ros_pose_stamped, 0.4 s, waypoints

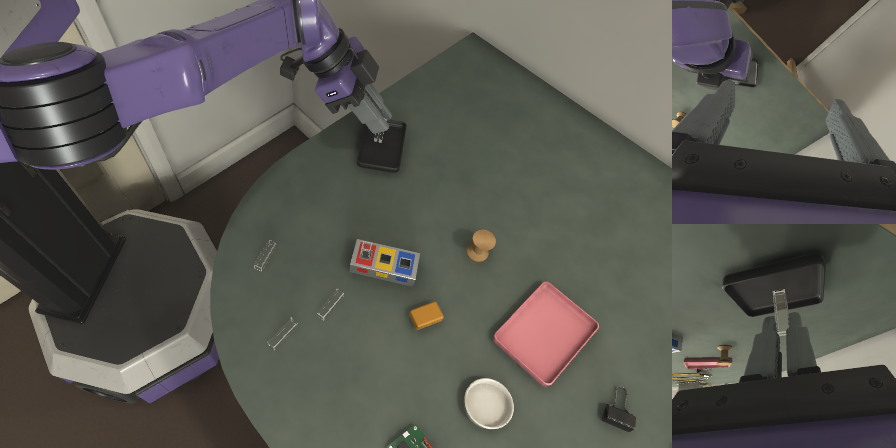R 589 153 63, 59 -1 -81, 1 100 0, 12. L 529 255 257, 0 0 -100, 0 100 0, 94. Camera 638 -384 660, -10 49 -87, 97 23 1
right_pose: {position: {x: 0.5885, y: 0.1529, z: 0.0627}, orientation: {x: 0.006, y: 0.950, z: -0.001, w: 0.311}}
right_gripper: {position: 0.0122}
left_pose: {position: {x: 0.5288, y: 0.2552, z: 0.2574}, orientation: {x: 0.000, y: -1.000, z: 0.000, w: 0.000}}
left_gripper: {position: 0.0940}

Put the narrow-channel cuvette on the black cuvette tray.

right_pose: {position: {x: 0.5865, y: 0.1529, z: 0.0500}, orientation: {x: 0.005, y: 0.941, z: -0.003, w: 0.338}}
right_gripper: {position: 0.0091}
left_pose: {position: {x: 0.5286, y: 0.2551, z: 0.2575}, orientation: {x: 0.000, y: -1.000, z: 0.000, w: 0.000}}
